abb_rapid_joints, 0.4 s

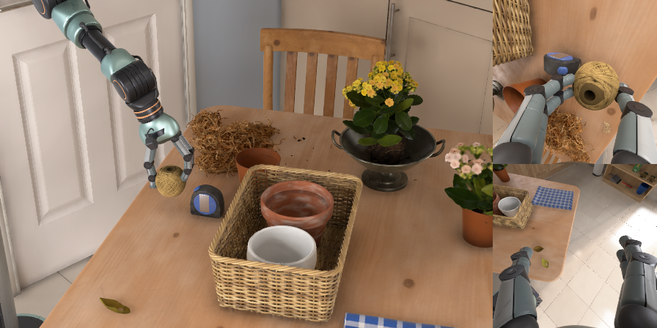R joints 19 23 97 51 -73 49, 634 -255 1165, 60 46 -66, 68 -72 12, 126, tips 0 -75 146, 12 74 147, -12 74 147. L joints -27 14 100 -5 -56 49, 320 363 851, 31 24 -92, -72 -58 -39, 62, tips 0 72 146, 12 -7 146, -12 -7 146. Torso joints 930. Camera 1572 -600 1764, -64 59 -49, 68 73 -1
T_ROB_R: MoveAbsJ [18.9,23.3,96.8,50.7,-73.3,48.7], vmax, fine, tool0;
T_ROB_R: g_MoveTo 126.1;
T_ROB_R: Set_thumb [0.0,-74.9,145.6];
T_ROB_R: Set_index [11.5,73.6,146.7];
T_ROB_R: Set_middle [-11.5,73.6,146.7];
T_ROB_L: MoveAbsJ [-27.5,13.6,100.3,-5.3,-55.6,49.2], vmax, fine, tool0;
T_ROB_L: g_MoveTo 61.9;
T_ROB_L: Set_thumb [0.0,72.3,146.2];
T_ROB_L: Set_index [11.5,-7.0,146.3];
T_ROB_L: Set_middle [-11.5,-6.5,146.1];
Set_torso [930.4];

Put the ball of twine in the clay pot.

T_ROB_R: MoveAbsJ [19.0,23.2,96.6,50.7,-73.3,48.7], vmax, fine, tool0;
T_ROB_L: MoveAbsJ [-22.6,21.7,110.2,3.6,-68.8,45.4], vmax, fine, tool0;
T_ROB_L: g_MoveTo 46.7;
T_ROB_L: Set_thumb [0.0,66.2,148.2];
T_ROB_L: Set_index [11.5,0.7,142.9];
T_ROB_L: Set_middle [-11.5,-1.4,144.0];
